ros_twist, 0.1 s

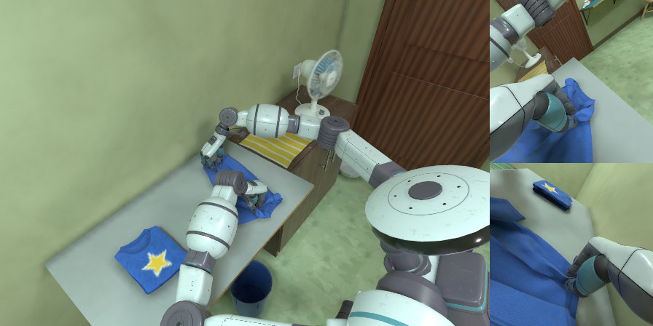R 928 -223 22, 0 1 -100, 33 94 1, 0, tips 22 44 153, 30 63 155, 6 60 154. L 639 -127 22, 0 1 -100, 19 98 1, 0, tips 20 -45 154, 29 -63 155, 6 -63 154. Camera 267 518 970, 40 -61 -69, -84 -54 0

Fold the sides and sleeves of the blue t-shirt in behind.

right_twist: {linear: {x: 0.010, y: 0.018, z: 0.055}, angular: {x: -0.01, y: 0.00, z: 0.09}}
right_gripper: {position: 0.000}
right_thumb: {thumb_x: 0.000, thumb_y: 0.000, thumb_z: 0.000}
right_index: {index_x: 0.000, index_y: 0.000, index_z: 0.000}
right_middle: {middle_x: 0.000, middle_y: 0.000, middle_z: 0.000}
left_twist: {linear: {x: -0.004, y: 0.001, z: 0.049}, angular: {x: 0.01, y: 0.00, z: 0.04}}
left_gripper: {position: 0.000}
left_thumb: {thumb_x: 0.000, thumb_y: 0.000, thumb_z: 0.000}
left_index: {index_x: 0.000, index_y: 0.000, index_z: 0.000}
left_middle: {middle_x: 0.000, middle_y: 0.000, middle_z: 0.000}
